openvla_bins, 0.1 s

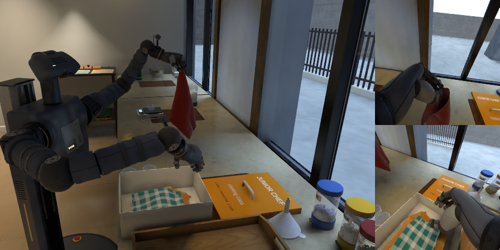R -10 141 1039, -23 65 73, 91 -13 40, 40, tips 15 19 124, 21 74 126, 4 75 126, -13 75 122, -28 77 109. L -19 -281 1475, 51 83 -21, -79 36 -50, 0, tips 15 -33 123, 22 -46 124, 4 -45 124, -13 -47 122, -28 -48 110. Base. Camera 707, 1 -94 -35

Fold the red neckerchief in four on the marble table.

128 128 128 128 128 128 108 128 128 128 128 128 128 128 128 128 128 128 128 128 128 128 128 128 128 127 128 128 0 128 128 128 128 128 128 128 128 128 128 128 128 128 128 128 128 128 128
